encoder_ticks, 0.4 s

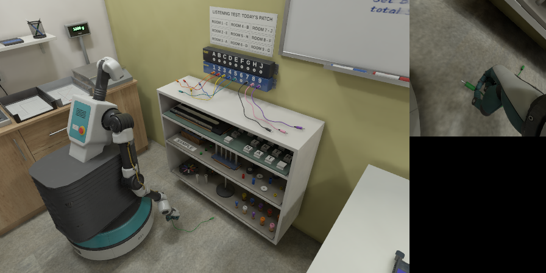R joints 12 13 51 49 -13 -28, 233 -326 39, -22 13 -97, 96 -16 -24, 0, tips 18 36 106, 19 52 107, 7 44 66, -10 42 58, -22 41 53. Torso joints 13. Base. Camera -536 -1176 1549, 67 46 -58, 55 -83 -3
2180,2193,2633,2610,1901,1730,0,18,36,106,19,52,107,7,44,66,-10,42,58,-22,41,53,13,0,0,2048

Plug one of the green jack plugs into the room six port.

2167,2200,2656,2608,1892,1746,0,18,38,105,19,51,105,7,44,66,-11,42,57,-22,41,53,13,0,0,2048
